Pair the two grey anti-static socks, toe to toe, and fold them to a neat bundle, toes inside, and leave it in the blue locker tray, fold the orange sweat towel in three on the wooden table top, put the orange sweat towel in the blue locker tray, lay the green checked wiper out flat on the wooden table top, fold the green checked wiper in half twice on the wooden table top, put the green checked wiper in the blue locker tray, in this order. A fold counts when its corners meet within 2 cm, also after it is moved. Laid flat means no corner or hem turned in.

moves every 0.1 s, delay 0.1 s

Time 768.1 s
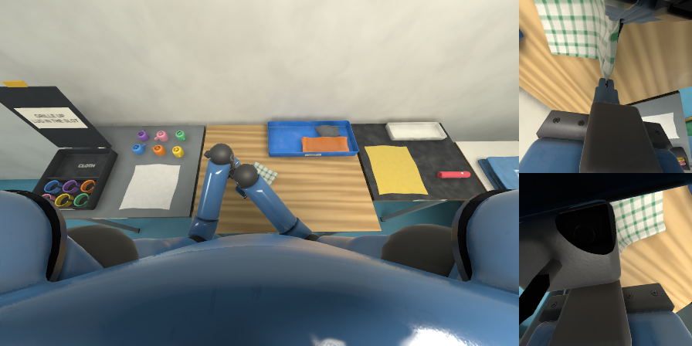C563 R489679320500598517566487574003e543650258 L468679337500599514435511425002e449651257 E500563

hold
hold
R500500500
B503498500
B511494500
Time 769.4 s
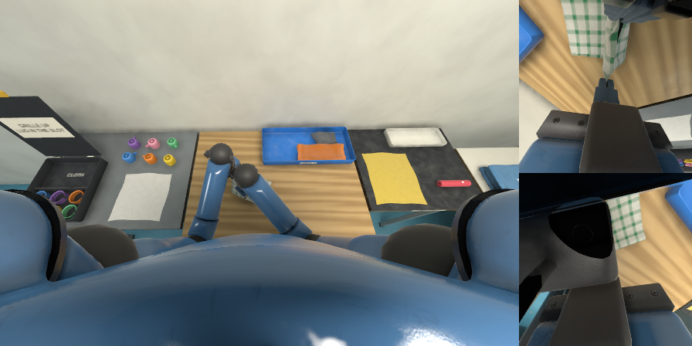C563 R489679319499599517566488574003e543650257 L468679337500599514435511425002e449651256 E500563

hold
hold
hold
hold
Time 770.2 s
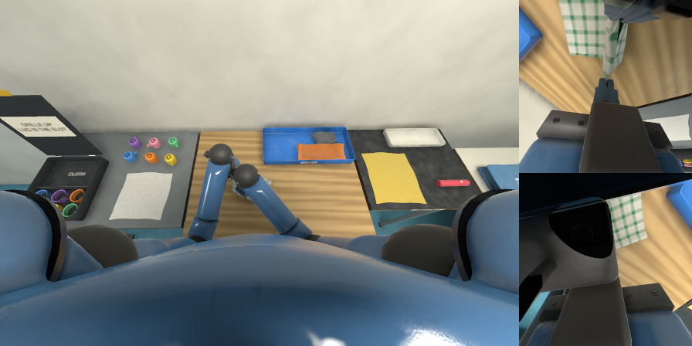C563 R489679320500598517566487574003e543650259 L468679337500599515435511425002e449651257 E500563

R509502508497494501500 L506498504502494501500
R518504515494489503500 L512497507503489502500
R524510520490489505500 L518503512500488504500
R525517523487491506500 L520513517496490506500
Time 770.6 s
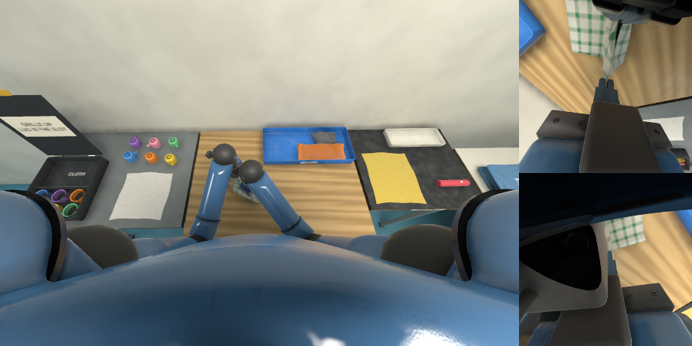C563 R494681324495599510558494581003e545650261 L472678339497599517443512419002e452650260 E500563

R521523523485494507500 L519523521489494507500
R517527521484497507500 L516529521484497507500
R512526517485499505500 L512528517481499505500
R509522513486500504500 L509525513480500504500
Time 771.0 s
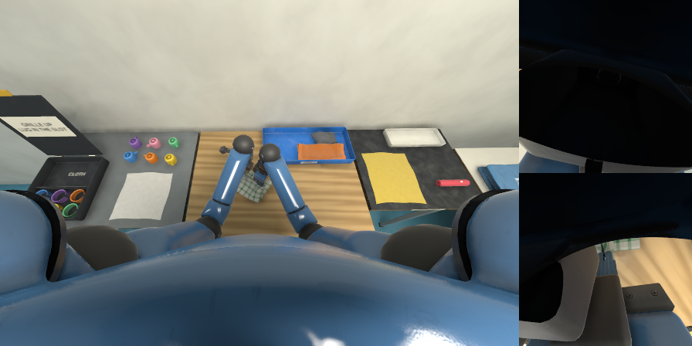C563 R503691334485598486551520584003e544648271 L479689348485599497449490414002e459644279 E500563

R507519510488500504500 L507522510481500504500
R506516508490500503500 L506519508484500503500
R505512506492500502500 L504514506488499502500
R503506503496500501500 L502507502494499501500
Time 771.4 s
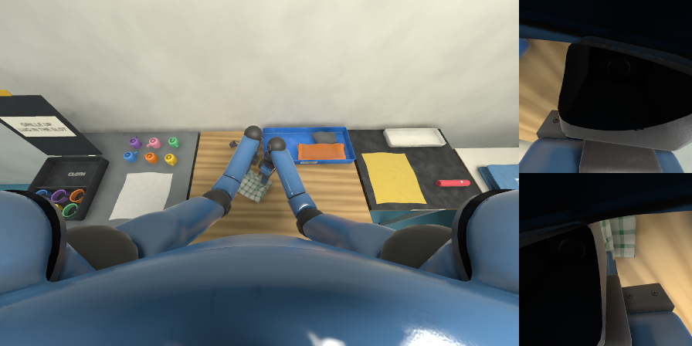C563 R506700338480593469549537579003e543644281 L483698352481594471451465420002e466634297 E500563

hold
R500499499500500500500
hold
hold
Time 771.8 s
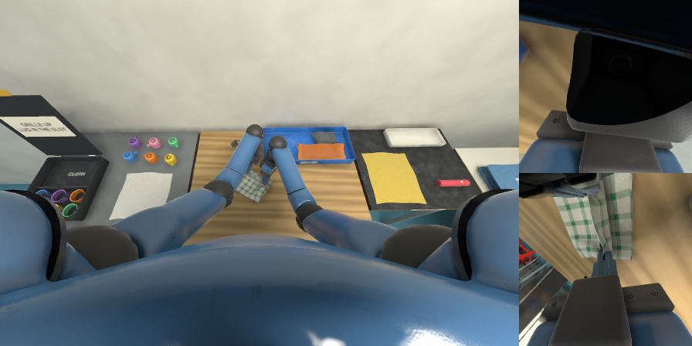C563 R506701339479592467549539578003e543644282 L483699353480593468451462421002e466633298 E500563

hold
R504508502 L503508504499501501500
R508516504499500501500 L505516508
R510518506 L506518509499500501500
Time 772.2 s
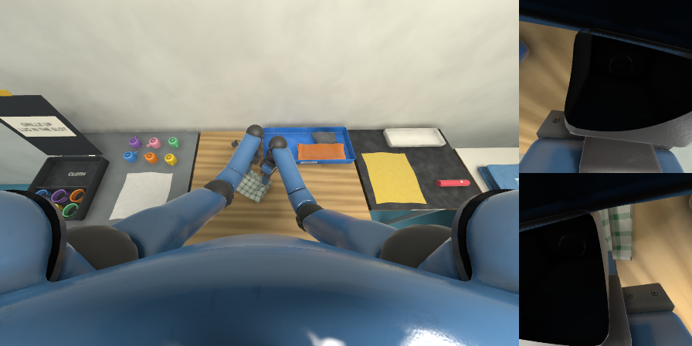C563 R507703339479592467549540578003e544644283 L484702354479592467451461422002e468630301 E500563

R510515505499500500519 L505516507499500500520
R507509502 L503509505500500500500
L500503502
hold
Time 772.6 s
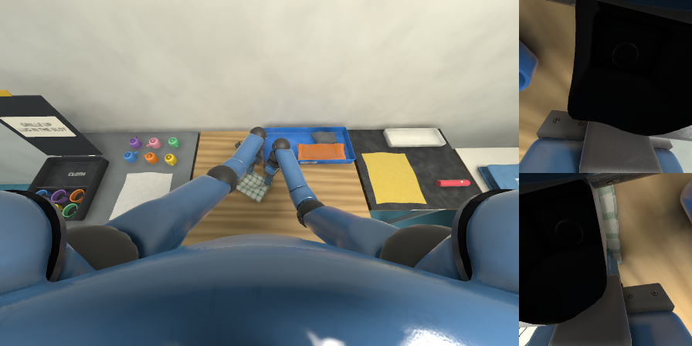C563 R510708341478591465549541577020e544643285 L485708356479592466451460422017e470624307 E500563

R500498500501500500518 L500498500501500500518
R502492504505500497500 L503492504505500497500
R506485509510500494500 L506486508510500494500
R507482509512500492500 L506483508512500492500
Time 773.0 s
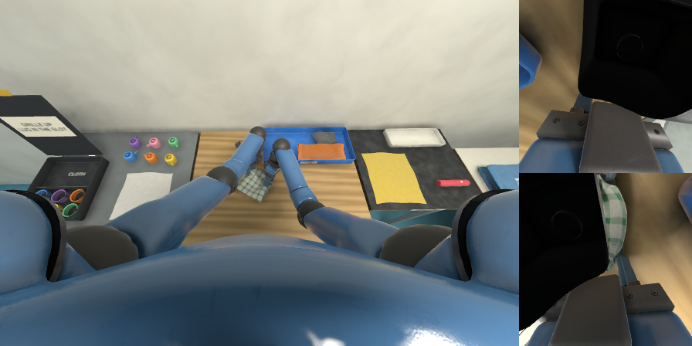C563 R511706342481594470550535579040e544644282 L486705358482594471450466420040e468630301 E500563

R506484505513500491500 L506484505513500491500
R504488502513500492500 L505487502513500492500
R503494500508500495500 L503493500508500495500
hold
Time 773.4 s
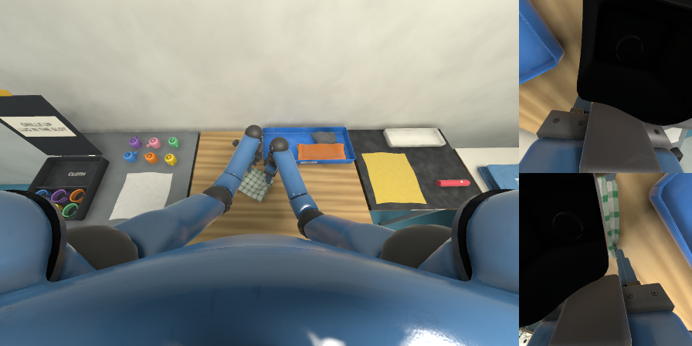C563 R514700345492599489553514584040e545647276 L489699360493599489447488416040e464638291 E500563

hold
hold
hold
hold
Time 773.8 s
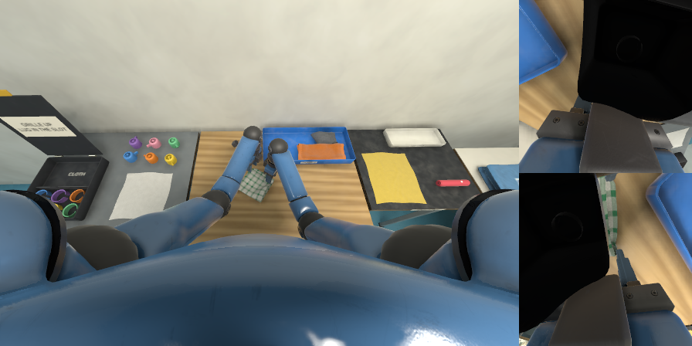C563 R514700344493599489553513584040e544647275 L489699360494599490447488416040e464638291 E500563

R500499500 L500499501
hold
hold
R500508504502500498489 L504509502500500500496
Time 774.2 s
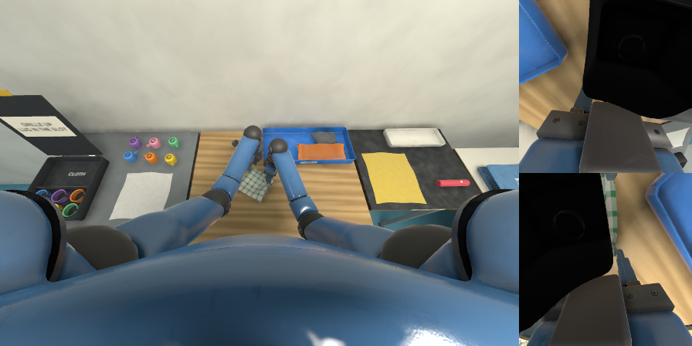C563 R514700345493599489553513584040e544646276 L489699360494599490447488416040e464638292 E500563

R500516506505500497500 L508517503
R500518506505500497500 L508520503
R500517505504500497500 L506519503
R499516502 L503517502500500500500
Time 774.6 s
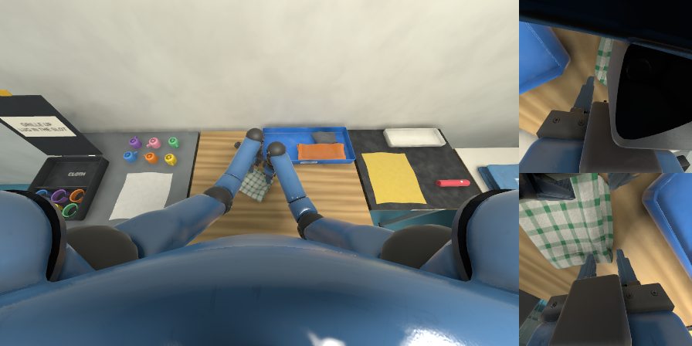C563 R514706347497600495553506584033e544647275 L492706362494599490447488416036e466635295 E500563

R500513500 L501515501
R500507500 L500509500
hold
hold
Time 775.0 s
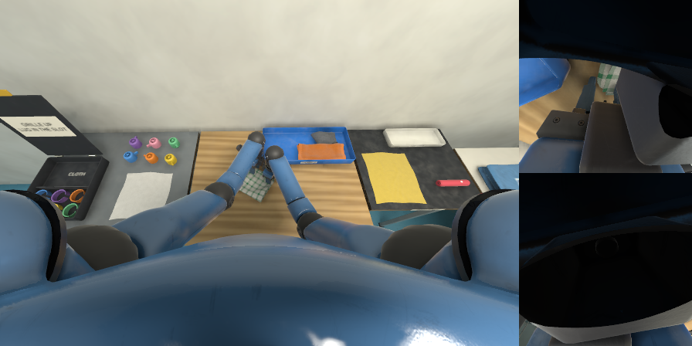C563 R514711348498600496553504585029e544647276 L492711362494599490448488416036e467634296 E500563

R500501500500500500471 L500503500500500500464
hold
hold
hold
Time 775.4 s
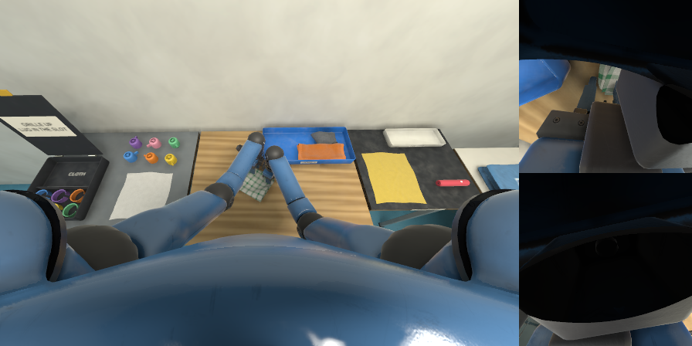C563 R514711348498600496553504585022e544647276 L492711363494599490448488416019e467634296 E500563

hold
hold
hold
hold
R500497498499500500500 L498495497501500499500
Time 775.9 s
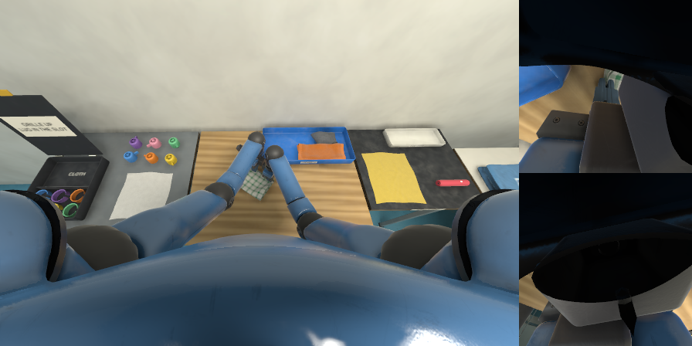C563 R513710348497600497553504585004e544647276 L492711363494599490447488416003e467634297 E500563

R499490496498500501500 L496486495503500498500
R497486494497500502500 L494480493
R495481492496500502500 L492477490500500500500
R493476488494500503500 L490475486496500502500
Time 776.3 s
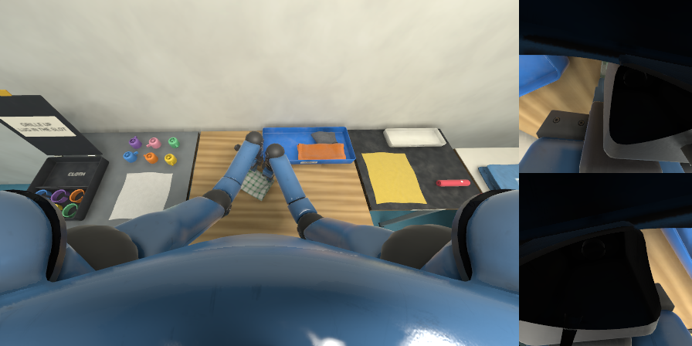C563 R513706346496600494553507584003e544647275 L491706360496600493447492415003e464638290 E500563

R492474486493500505500 L488474483493500504500
R492477488493500505500 L489477486493500505500
R494483490494500503500 L492483489495500504500
R497491495 L496491494497500502500
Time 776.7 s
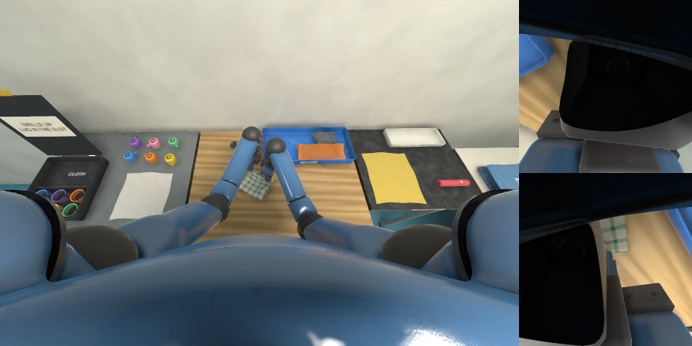C563 R509695340489598484552519583003e544646276 L486694354491598485448482416003e463640288 E500563

hold
hold
hold
R495493493504500499500 L495494493505500499500
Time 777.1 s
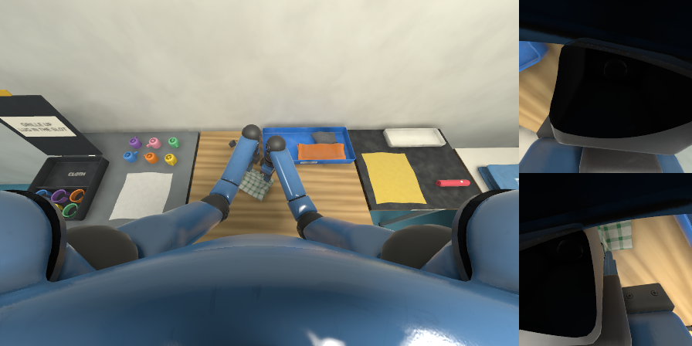C563 R509694340489598482552521583003e543646276 L485693353490598483448480417003e463640288 E500563

R490486484508500498500 L489487485510500498500
R485482476512500497500 L483482477514500497500
R482480472514500496500 L480480472516500496500
R481483469513500495500 L478484468513501495500
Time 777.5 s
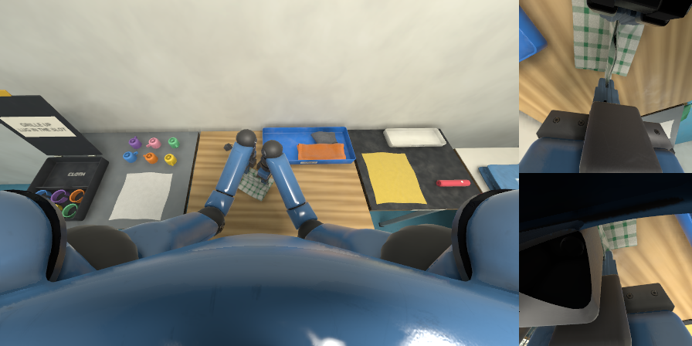C563 R504687332492600497553507585003e545649264 L480687345493600499448496415003e455648269 E500563

R482488470511501495500 L478490469507501496500
R485492476508501496500 L481495475503500497500
R491496485505500497500 L487497485502500498500
R503499503500500500500 L499497504502500501500
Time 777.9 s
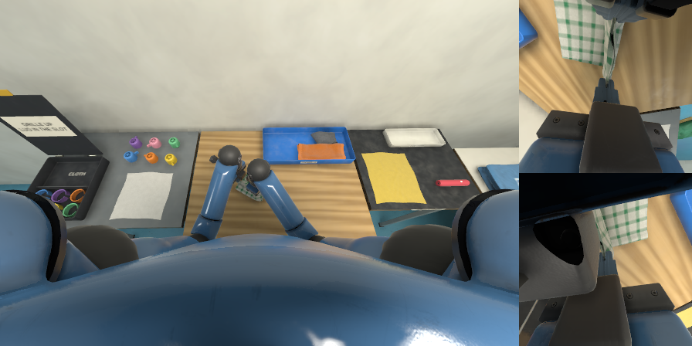C563 R496682321498599513553490584003e547651256 L472683333500599510447508416003e449651255 E500563

R514503521495500504500 L511499522501499505500
R521512532487499507500 L518509534496499508500
R523522534482499508500 L520520536491499509500
R520526528481499507500 L517524530486499508500
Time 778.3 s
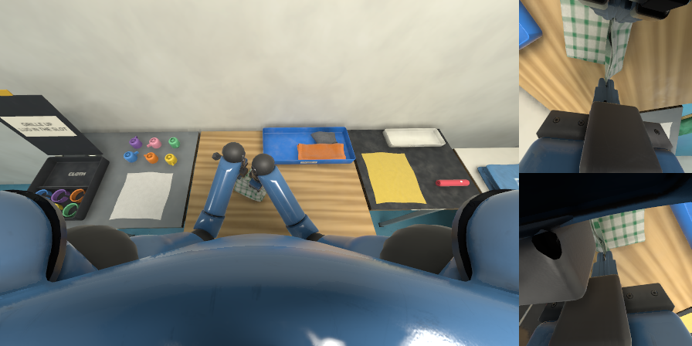C563 R501685330491600501552504585003e545649266 L477685343493600506447501415003e456648270 E500563

R515526520483499506500 L512525522483499507500
R512524515485500505500 L509523516482499506500
R510521511487500504500 L507520512483499505500
R508518509488500504500 L505517511485500504500
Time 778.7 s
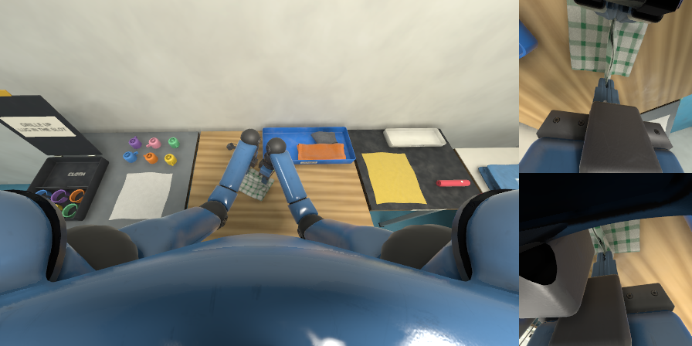C563 R507696338482596476550529581003e544646278 L483695351483597480450474417003e464638290 E500563

R507514507491500503500 L503512509489500504500
R505507504 L501505505495500502500
hold
R502500498499500500500
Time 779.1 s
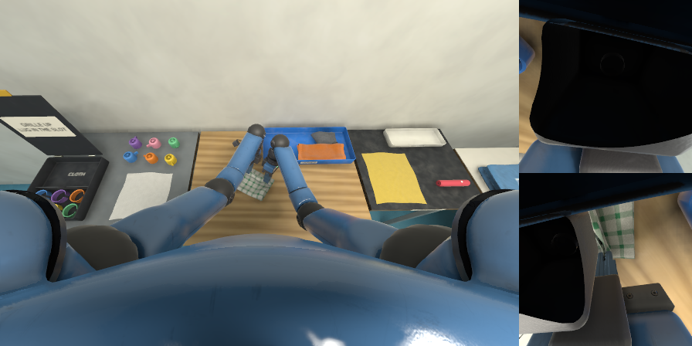C563 R508701340479592467549539578003e543644283 L484700353480593468451462422003e467632298 E500563

L498499499500500501500
hold
hold
R505508505 L502508506
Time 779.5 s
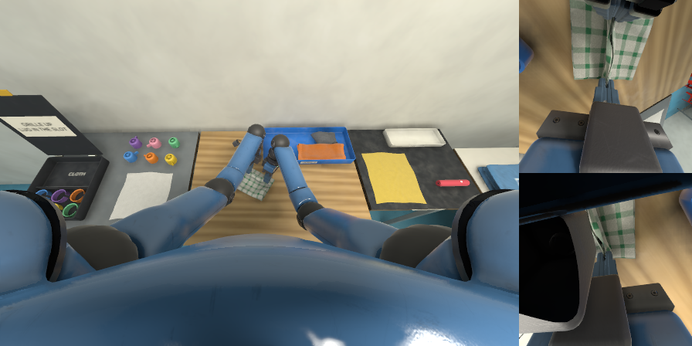C563 R508701341479592467549539578003e544644284 L484700354480593468451462422003e467632299 E500563

R507515508 L504516511499500501500
R508517509498500500500 L504517512
R508515509498500501521 L504515511500500501521
R506510505 L502510507500500501500
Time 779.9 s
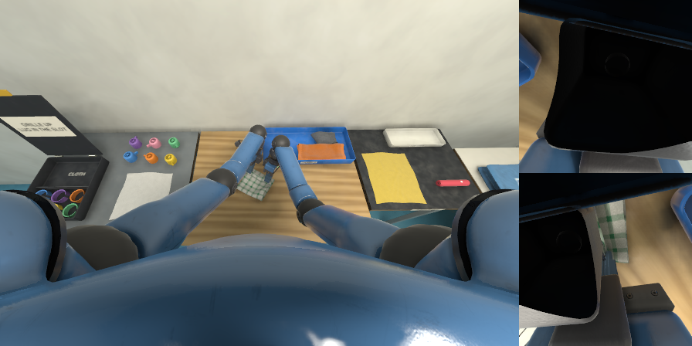C563 R510706344478591466549541577003e544641288 L486706357480592466451461422003e471621309 E500563

R504505501
hold
hold
hold
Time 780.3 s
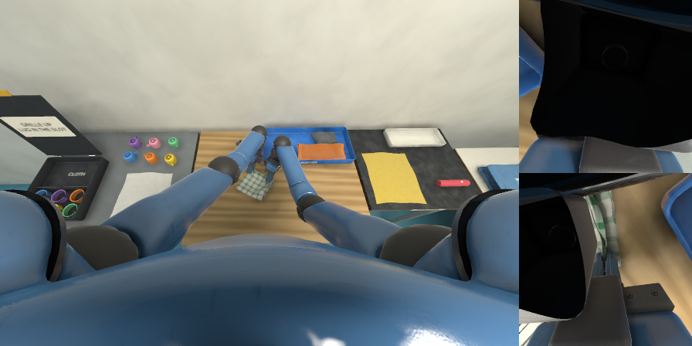C563 R511708345478591465548541577022e544641289 L486708358479592466452460422024e472619311 E500563

hold
hold
hold
R502494502502500498500 L502495503502500499500
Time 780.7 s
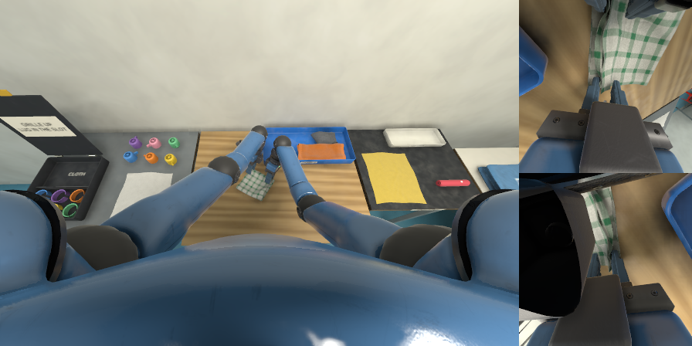C563 R512709345478591465548541577024e544641289 L486708358479592466451460422024e472619311 E500563

R504486506506500496500 L504487506505500497500
R506484507509499495520 L506484507508500495520
R507485506511498493500 L507484506511498493500
R508487505512497492500 L508486505513497492500
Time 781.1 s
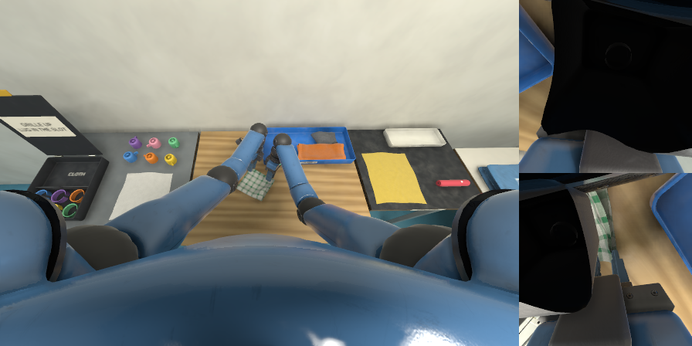C563 R514703347484595475550530581025e544643284 L489702361484596475450471419024e469629302 E500563

R508490503511497493500 L507490503512497493500
R505494502508498495500 L506494502508498495500
R502498501504499498500 L503498501503499497500
hold
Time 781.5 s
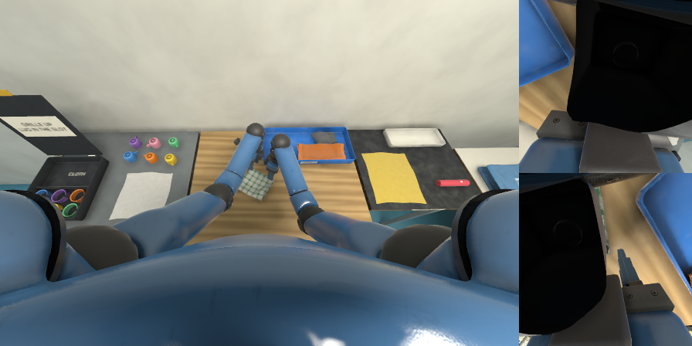C563 R516699349493599488549513586044e544645280 L491699363494599489451488414044e466635295 E500563

hold
hold
hold
hold
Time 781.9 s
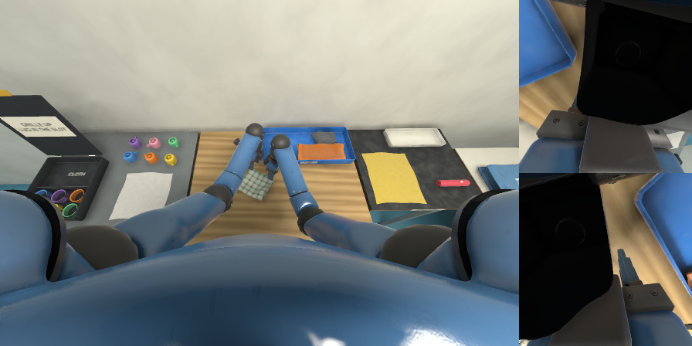C563 R516700349493599489549513586044e544645279 L491699363494599489451488414044e465635295 E500563

hold
L496505493504501498460
L492510487508503496460
L490512484509503495460
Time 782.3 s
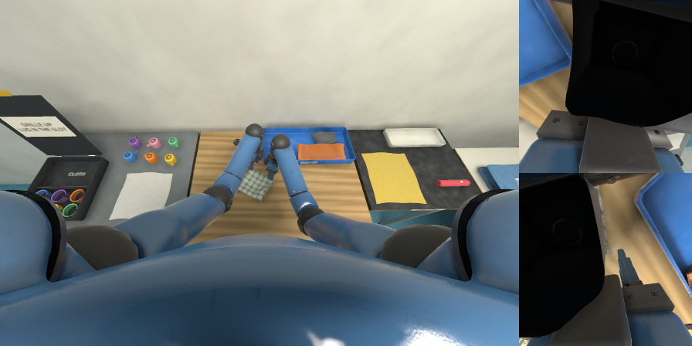C563 R516700349493599489549513586044e544645279 L490700360496600493450492414044e462640288 E500563

L492509486507503495500
L496505492504502497461
L499503498
L501508501
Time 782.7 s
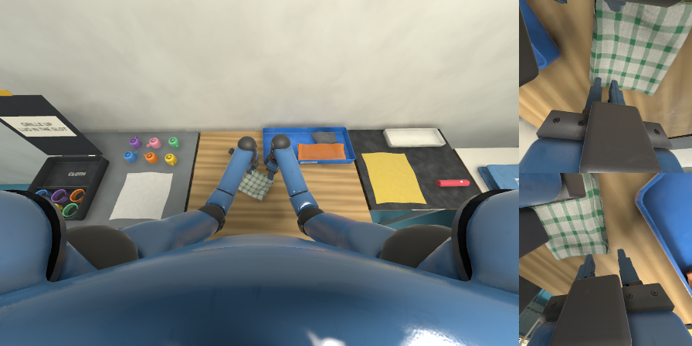C563 R516699349493599489549513586044e545645280 L488704357502600502447503415003e459644280 E500563

L501514501
L501516501
L501515501500500500534
L502508504
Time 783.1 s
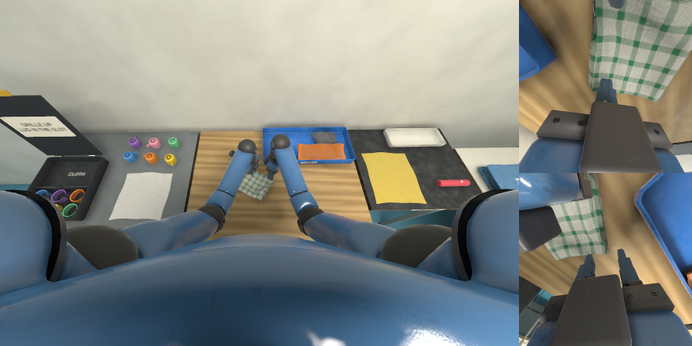C563 R516700349493599489549513586044e544645279 L488710357502600502447502415000e459644281 E500563

L504502506
L505502507
L505502508
L503502504
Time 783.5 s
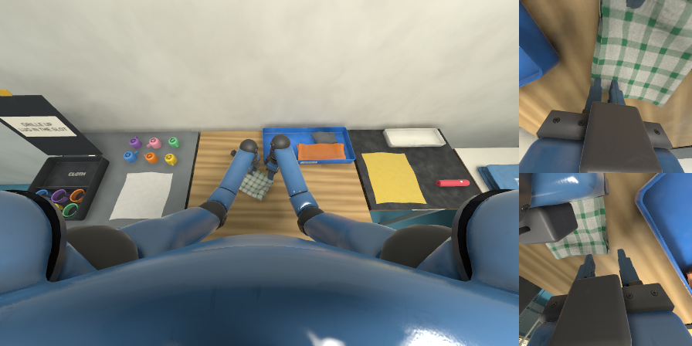C563 R516700349493599489549513586044e544645280 L490711360502600502447503415032e461642285 E500563

hold
hold
R500499500 L500502500
hold
